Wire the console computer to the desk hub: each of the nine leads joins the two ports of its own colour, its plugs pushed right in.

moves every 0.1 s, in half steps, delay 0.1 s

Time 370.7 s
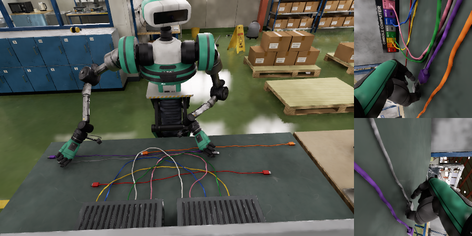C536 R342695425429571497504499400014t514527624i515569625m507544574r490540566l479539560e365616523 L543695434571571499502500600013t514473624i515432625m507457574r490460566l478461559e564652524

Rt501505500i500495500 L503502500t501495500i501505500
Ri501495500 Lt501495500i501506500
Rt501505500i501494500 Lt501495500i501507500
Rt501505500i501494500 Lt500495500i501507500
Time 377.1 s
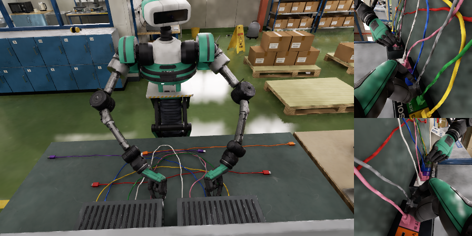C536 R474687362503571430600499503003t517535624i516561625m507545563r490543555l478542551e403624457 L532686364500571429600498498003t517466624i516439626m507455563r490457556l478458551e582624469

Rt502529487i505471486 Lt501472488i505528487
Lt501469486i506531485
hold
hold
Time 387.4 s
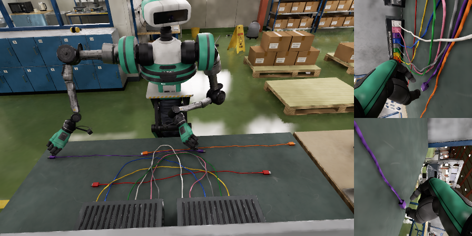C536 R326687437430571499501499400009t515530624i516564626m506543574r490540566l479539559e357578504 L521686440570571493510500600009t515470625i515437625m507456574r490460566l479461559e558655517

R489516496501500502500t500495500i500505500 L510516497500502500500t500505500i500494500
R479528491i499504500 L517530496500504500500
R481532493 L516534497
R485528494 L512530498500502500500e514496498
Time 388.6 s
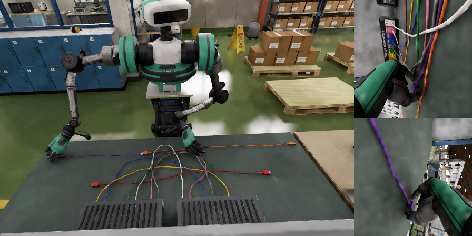C536 R322695435429571498502500400015t514526624i515568626m507543574r490540566l479539559e357589507 L524695439570571489515500599014t514473625i515432626m507456574r490460566l479461559e563653518

Rt501504501i501493500 Lt501494500i501507500
Rt501503501i501493500 Lt501495500i501508500
Rt500504500i501493499 Lt501495500i501507500
Rt500506499i501492499 Lt500495500i501509499
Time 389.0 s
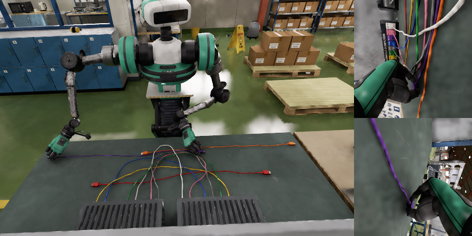C536 R322695436429571498503500400007t515530625i515561626m507543574r490540566l479539559e357588507 L524695439569571487518501598005t515466625i515437627m507456574r490460566l479461559e565653518

Rt500507500 Lt501496499i501508498
Rt501506498i501493498r500500499 Lt501490497i502513496m500500498r500499498l500500498
R500502503t501512496i502487495m500500497r500500497l501501498 Lt502484494i503518493m500500497r500500497l501500497
Rt502517493i503482492 Lt502483493i503519493m500500497r500500497
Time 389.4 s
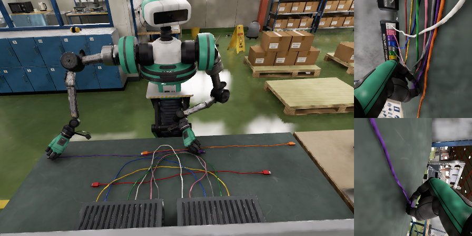C536 R322695436429571498503500400004t515532625i516559626m507543574r490540566l479539559e357588507 L524695439569571487518501598003t515465625i515439626m507456573r490460565l478461558e565653518

Rt502517494i503483493m500500497r500500497l501500497 Lt502482493i503520493m500500497r500500497l501499497
Rt502517494i503483493m500500497r500500497l500500498 Lt502482494m500500497r500500497
Ri503483494m500500497r500500497l500500498 Lm500500497r500500497l500499498
R501498502t503520493i504479492m500500497r500500497l500500498 L498500501t502479492i504523491m500500497r500500497l500500498
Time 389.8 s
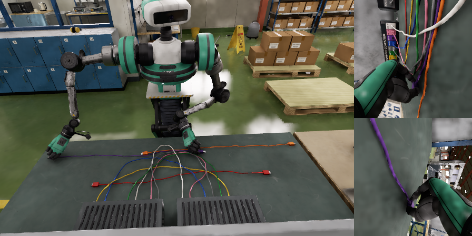C536 R322695436429571498503500400003t515533624i516559625m507544570r490540562l479539556e357588507 L524695439569571487518501598002t515465624i515440626m507456570r490460561l479460555e565653518

R506478500501498502500t504529488i506471486m500500497r500500497l501501498 L497482500t504470487i506532485m500500497l500500498
R513456497501496502500t504530487i505469485m500500497l501501498 L499460496503502500500t504469486i507533484m500500497r500499498l500499498
R533446493500486500500t504527489i502473487m500500497r500501497l500501498 L513448487500510500500t503476490i505525489m500500497r500499498l500499498
R558450491500476500500t505520493i503481492m500500497l500500498 L529448481500520500500t502484495i503517494m500500497
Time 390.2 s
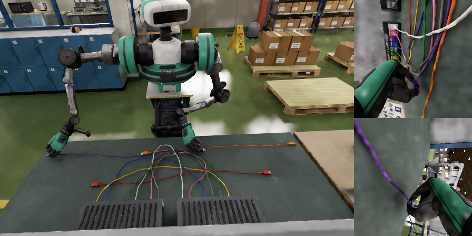C536 R326687435429570494508500400002t513533624i516558626m507544565r490540558l479541553e357579504 L524688437569571485521500598002t515465624i515440626m507455565r490459558l479459552e566652518

R570460491500468500500t504516495i502484494l500501498 L543458480500528500500m500500497r499499498l500499499
R573468488500466500500t504519493i502481492m500501498r500501499 L549468477500532500500i503517494m500499498
R572474486502464499500t504523492i503478491l500501499 L549474474500532500500t502482494i503518494r499499499
R572476484502464499500t505526490i505475489r500502499 L545476470500532500500t503479492i503521492r500498499
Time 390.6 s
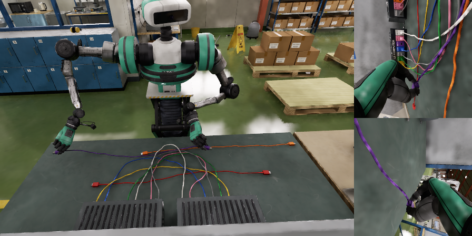C536 R339681432432570480529500404003t515533624i516558626m507544563r490541557l478541551e358571502 L533681433565571472540500592003t515466625i516440626m507455563r490458556l478458551e579646518

R573482475499464498500t505529488i506473487 L540480467500532500500t503476490i504524490
R574484467499464498500t504527489i505474488 L536484462500534500500t503479492i504521491
R573490460500464500500t504524491i505477490 L534490456500534500500t503477491i504524490
R572492452500464500500t504525490i505475489 L531492453500532500500t504474489i505527488
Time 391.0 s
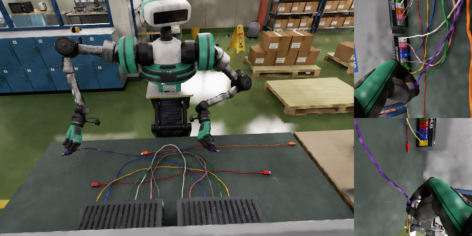C536 R355677426440570462553501415003t515533624i516558626m507545562r490543556l478542551e359567502 L541677425556571457561500579003t515465624i516440626m507455563r490457556l478458551e594633516

R572496445499464498500t504528488i505473487 L527496451501532502500t504471487i503530486
R572498440499464498500t505531486i506470484 L523498447501532502500t507469486i501532483
R572500437500464500500 L518500443500532500500t509469486
R570500441500466500500 L512500446500532500500i506532484
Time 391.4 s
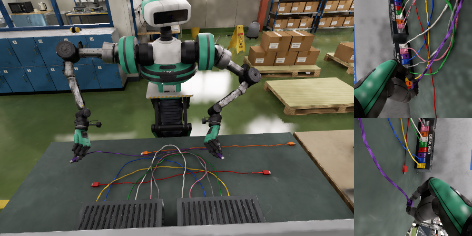C536 R372676413452570448574501432003t515534624i516558626m507545562r490543556l478542551e358574503 L546677413545571445578499563002t512464624i516440626m507455563r490457556l478458551e603622511

R554502455500474500500i505470485 L504502458498524501500
R535502470502484499500 L498502470498516501500
R526502478502488499500 L495502478501512502500t505471487i506528487
R526500478499488498500t505527489i505473487 L495500478500512500500t503478492i504521492l500500499
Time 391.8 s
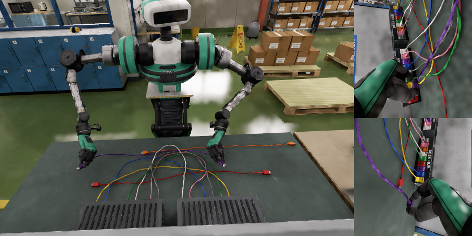C536 R383677404462571441585501447003t515534624i516558626m507545562r490543556l478542551e357589506 L546677403534571438588500548002t516465625i516441626m507455563r490457556l478458551e605618504

R528500477499486498500t504519493i503480492r499501499 L495502478500512500500t502484495i503516495
R530502477500486500500t503514496i502485495m500501500 L492502478500512500500
R532502476500488500500 L488502476500512500500i501517494
R532502476500488500500 L484502474498512501500l500500501
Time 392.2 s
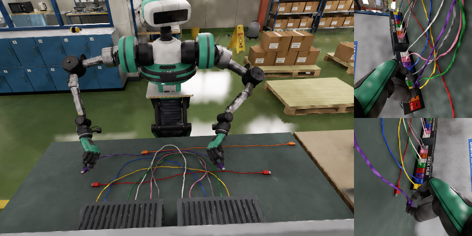C536 R389677399467571437589500454004t516533624i516558626m507545562r490544555l478542551e358594504 L544677399529571436591500541003t516465625i517440627m507455563r490457555l478458550e605617501

R532502476500488500500 L481502474500512500500
R530502477500488500500 L479502475501512502500
R533504477500486500500 L478504474501512502500
R539506472500484500500 L471506472500512500500
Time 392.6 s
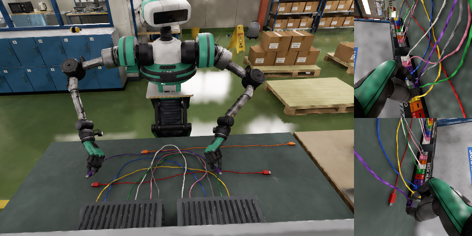C536 R396678394473571434593500462004t516533625i516558626m507546562r490544555l478542551e359595498 L539678394523571433594500533003t516465625i516440627m507455563r490456555l477458551e603618495

R547506469500484500500 L463506468500514500500
R547506466500484500500 L456506466500514500500
R560510460500482500500 L448508460500516500500t502481493i503519493l501500500
R573512450500478500500 L435512453500520500500t501483494i502517494
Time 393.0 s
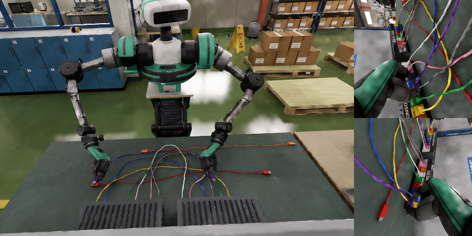C536 R406679386481570431596500474004t516533625i516558626m507546562r490544555l478542551e362594487 L531680386516571431597500523003t516465625i516440627m507455563r490456555l477458551e599619487

R577518443501474502500e559478393 L431514446500522500500t502481493i502519493
R574518438501472502500t502518494i503483493e572478393 L436518442501522502500t502478492i503522491
R552520441500476500500t502516495i503485494 L456520448501520502500t503475490i505525489
R527526454502480499500t502519493i504482492 L484518456500516500500t503472488i505528487e465480449
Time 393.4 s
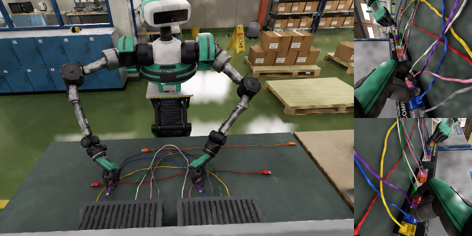C536 R423683372496570429600501494004t516533625i516558626m507546562r490544555l478542551e377591462 L516684373504571430600500505003t516465625i516440626m507455563r490456555l478458551e587616467

R508518472500486500500t502521493i504480492 L498512473498510501500t503469486i505530485e478498477
Rt501515495i501485494e512510490 L499504493t503474489i505526489
Lt502482493i503518493
Rt504514496 Lt501484494i502516494
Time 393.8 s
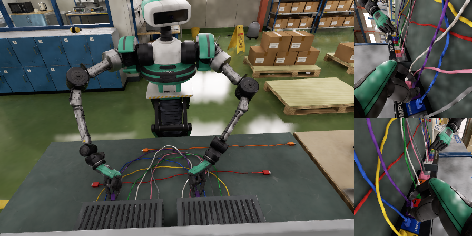C536 R424686368500570429600501501004t514533624i517558626m507546562r490544555l478542551e382592457 L515685370500571429600501501003t516465625i515440626m507455563r490456555l478458551e584616464

Rt505515495
R500502500
hold
L500500500
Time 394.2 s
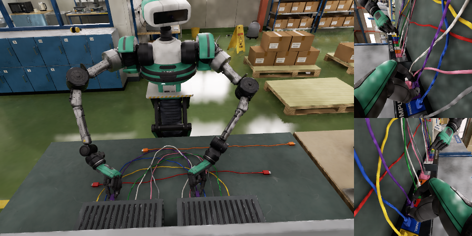C536 R424686368500570429600501501004t517532625i516558625m507546562r490544555l478542551e382592457 L515685370500571429600501501003t516465624i515440626m507455563r490456555l478458551e584616464

hold
R500500497500498500500t501516495 L500502497499502498500
R501502486500492500500 L503506485497506500500
R503502479498490501500e517514489 L503510479498508501500
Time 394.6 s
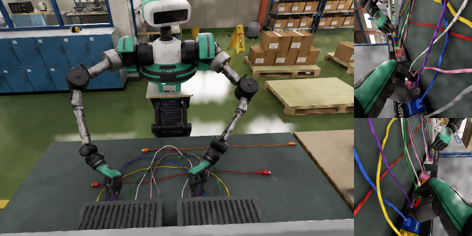C536 R424686367501570429600501502004t517533624i516558625m507546562r490544555l478542551e383592457 L515686369500570429600500500003t516465624i515440626m507455563r490456555l478458551e584616464

R503502482e510516494 L504508483498504501500
R500502487e507512496 L501502489
R499498490e506508498 L499496490
R501498492e503506500 L499498493
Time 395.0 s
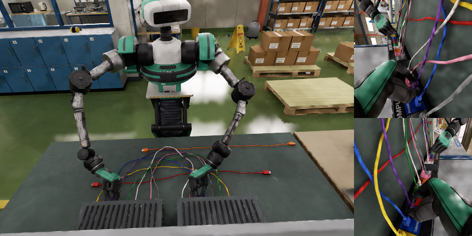C536 R425687364503570429600501506004t517533624i516558625m507546562r490544555l478542551e386595455 L515687365497570428600501497003t516465624i515440626m507455563r490456555l478458551e580620465

R501498492t500516495e503508497 L502500493
R499500490e504508499 L501500492
R498500491e504508499 L502500490
R499498493t500517495i503484494 L502500493
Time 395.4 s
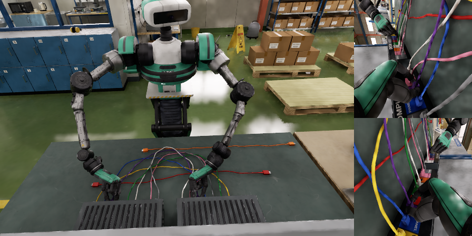C536 R424687362503570429600501506004t516533624i516558625m507546562r490544555l478542551e386597455 L515687364497570428600501497003t516465624i515440626m507455563r490456555l478458551e579621464

Rt500520493i503481492
Rt501523492i504478491 L502500496t501481494i504520493
Rt502526490i505475489 Lt501478492i504523491
Rt502529488i506473487 Lt501475490i504526489
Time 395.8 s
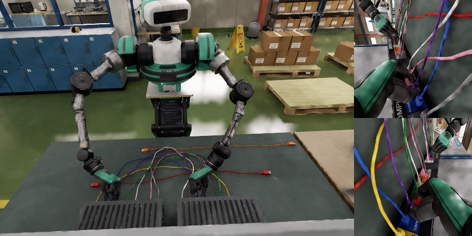C536 R424686362503570429600501506004t516533624i516558625m507546562r490544555l478542551e387597455 L515687364497570428600501497003t516465624i517440626m507455563r490456555l478458551e578621464

Rt503534484i507467482 Lt502469486i505532484
R499498493498498501500 L502498493500502497500t504465483i507536481
R498498491500496503500 L502498493499504496500
R497498490501496504500t502534484e505504496 L504500492499504496500
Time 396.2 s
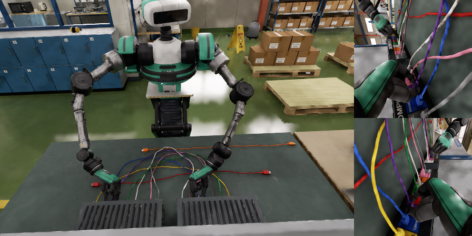C536 R424686362504570429600502507003t517534624i516558625m507546562r490544555l478542551e387597454 L516686363497569428600500495002t516464624i516440626m507455563r490456555l478458551e578621463

R498498488500496506500 L504502489500504494500
R498500488498496504500 L503502487
R501500489498496504500 L503500487499504496500
R501500489 L503500487
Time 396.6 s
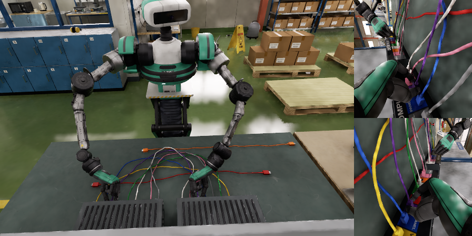C536 R424686361504570429599505510003t516534624i516558625m507546562r490544555l478542551e388597454 L516686363497570428600497493002t517464624i516440626m507455563r490456555l478458551e577621462

R501498489500498503500 L501500486
L501500486499500498500
R499500490 L503500487
Lt501466483
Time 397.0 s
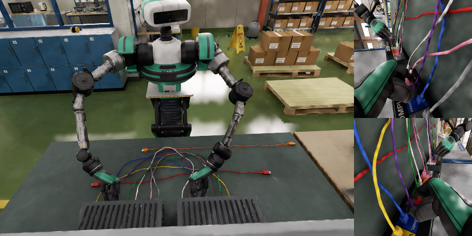C536 R424686361503570429599506511003t517534624i516558625m507546562r490544555l478542551e388597453 L516686363496570428600496491002t517464624i516440626m507455563r490456555l478458551e577621462

hold
Rt500533484i507466481
hold
R498498488t501535483i508464480 L504500486t501464482i508538479
R498498486500498503500i508464479 L504500483500502497500t501464481
R499498483498496504500 L504498483499504496500i508539478
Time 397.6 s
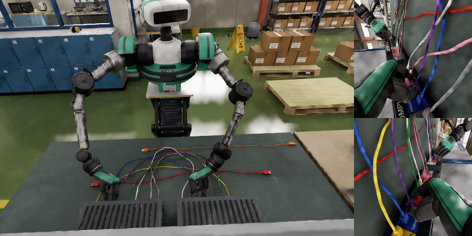C536 R424686361504570429599506511003t517534624i516558625m507546562r490544555l478542551e388597453 L516686363496570428599496491002t517464624i516440626m507455563r490456555l478458551e577621462

R497498481498496504500 L505498481498504494500
R496498480500496506500e509506495 L505500478498504494500
R498496478498496507500 L505500478499502496500
R496496477497496505500t499535483 L505498478499502496500
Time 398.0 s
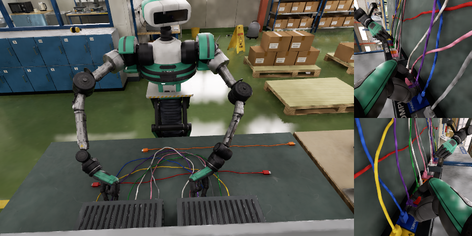C536 R424686360504571429598509515003t518534624i516558625m507546562r490544555l478542551e390597453 L516686362496570428599492487001t517463624i516439626m507455563r490456555l478458551e575620461

R498498476498498504500 L505500478499502496500
R497498474498498504500t502536482i508464480 L505500478499502496500t499466482
hold
R496498477
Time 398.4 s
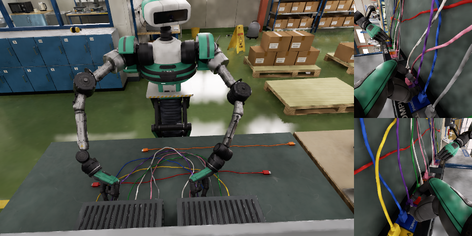C536 R424686360504571429598512518002t519534624i516558625m507546562r490544555l478542551e391597452 L516686361496570429598490484001t518463624i516439626m507455563r490456555l478458551e574620460

hold
hold
R498500478 L503500487
R498500476t499534483 L500500497t497466482
L499502496
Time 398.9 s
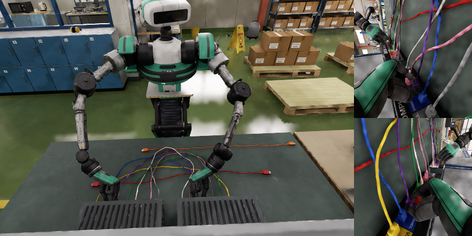C536 R424686360504571429597513519002t521535624i516559626m507546562r490544555l478542551e391597452 L516686361496570429598489484001t518463624i515439626m507455563r490456555l478458551e574620460

R496500480 L499500496
R496498480
hold
R495498478
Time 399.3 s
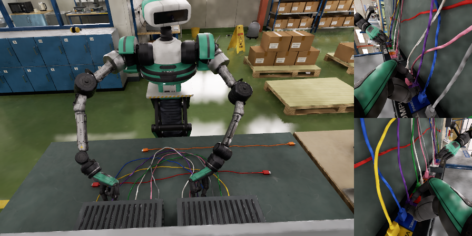C536 R424686358504571429597513519001t522536624i516559626m507546562r490544555l478542551e392598451 L516686362497570428598489485001t517463624i515439626m507455563r490456555l478458551e575620460

R495498478497502503500
hold
Li508541477
hold
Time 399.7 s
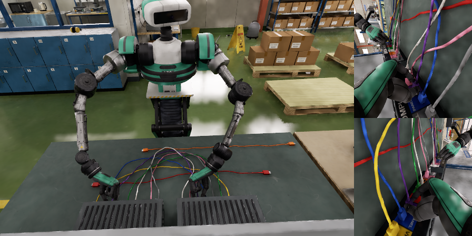C536 R424686358504571429597514519001t522536623i516559626m507546562r490544555l478542551e392598451 L516686362497570428598489485001t517463624i516439626m507455563r490456555l478458551e575620460

hold
R498500488t498518493i503480492 L500502497t498482493i504523491
R499500498t499500500i500499500 L499502498t499500500i499500500
R499500498t500499500i500501500 Lt500501500i499499500
R500500497500500500500t500499500i500501500 Lt499501500i498498500
Rt500499500i500501500 Lt499501499i499498499
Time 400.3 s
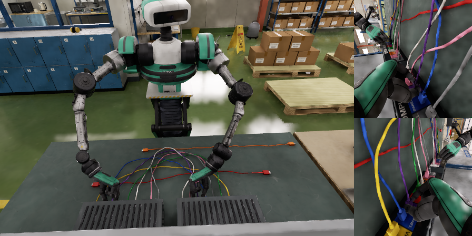C536 R424686358503570429597514518004t522534624i515561626m507546563r490544555l478542551e391597452 L516686362497570428598489485004t518465624i515438627m507455563r490456555l478458551e576620460

Rt500498500i500502500 L500500500t499502500i499497500
R500498503500506494500t500497499i500503499 L500498506501494504500t498505500i499496499m500502503r500502504l500501503
R501496510501510492500t500496499i500502499 L499496514502486509500t498506500i500497499m500501503r500501504
R500494516501514489500t500497500 L498494520502482512500t498506500m500500506r500502507l501502506
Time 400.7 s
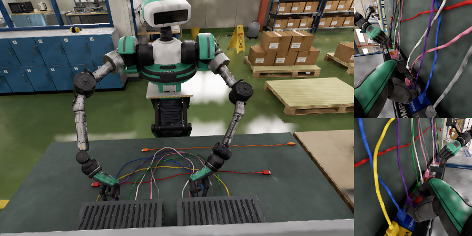C536 R424686358503570429598513517006t523533623i515563626m507546563r490544555l478542551e390597452 L516686362497570428599490487006t517466624i515437626m507455563r490457556l478458551e577619461

R499492517501514489500t500497500 L499486527502482512500t498505501m500500504r500501504l501501503e532476510
R498490520501516489500t500498501 L499464540501486510500i500501500m500502505r500500503l500500503
R501486523501514489500 L504444554501490507500t500500501i500502500m499502504r500500502l500500502
R501468536501510492500t497501501m500498504r500498504l500498504 L524452563501486504500t501498500m499500505r500500502
